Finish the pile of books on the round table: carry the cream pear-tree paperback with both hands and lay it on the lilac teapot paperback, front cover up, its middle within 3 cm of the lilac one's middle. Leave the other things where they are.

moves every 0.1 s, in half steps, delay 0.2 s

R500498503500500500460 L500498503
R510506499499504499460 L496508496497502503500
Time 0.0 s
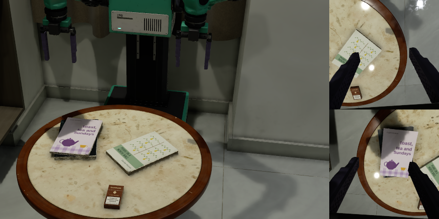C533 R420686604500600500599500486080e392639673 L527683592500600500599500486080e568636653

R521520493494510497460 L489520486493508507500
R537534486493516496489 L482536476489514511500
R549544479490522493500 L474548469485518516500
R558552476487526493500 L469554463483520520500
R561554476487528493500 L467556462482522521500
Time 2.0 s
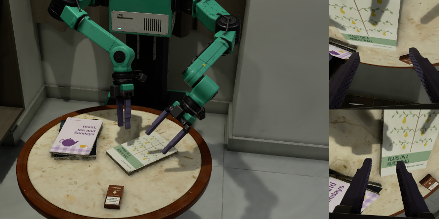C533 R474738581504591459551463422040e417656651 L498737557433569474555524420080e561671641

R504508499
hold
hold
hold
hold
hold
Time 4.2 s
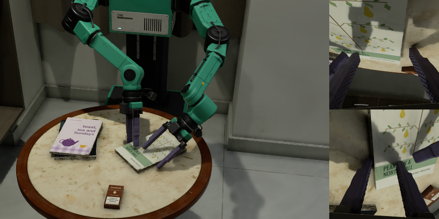C533 R480749574503590456546460421039e429667648 L495749556429566474552523417080e553681640

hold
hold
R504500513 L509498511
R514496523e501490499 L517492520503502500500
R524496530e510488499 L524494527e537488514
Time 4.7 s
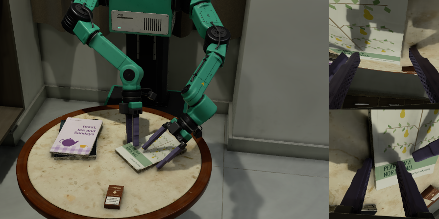C533 R480749574504590457546460421039e428667648 L495749556429565473552522417080e552682640

R527496527e513496499 L526494528e535486513
R518496515 L514496520500500500500
L503500508
hold
hold
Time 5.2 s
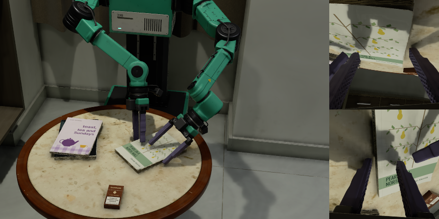C533 R486749580504590457546460421040e430665648 L500748562429565474551523417080e562679643

R503500497 L494496509
R508500491 L490498513
R510496490 L489496514
R508490489 L487490516
R508474489 L487476516
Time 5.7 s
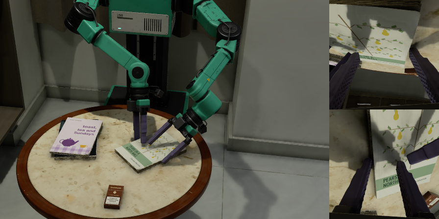C533 R486749578503591458546461420041e432666648 L500748563429566473552522417080e564679644

R508458491 L486464517
R507450493 L486460517
R506456491 L485464516
R506470491 L485478516
hold
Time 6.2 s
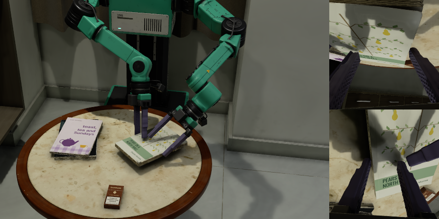C533 R487742578502591459546463420042e431662648 L500740563430566471553520418080e568674645

hold
hold
R490486493494496497500 L469494520504500501500
R469482494494490497500e463484503 L452490526504492501500e499480493
R449480497494482494507e441478509 L435488531504486501500e497468492
R439480499494478494500 L425488533504482504500e487456487
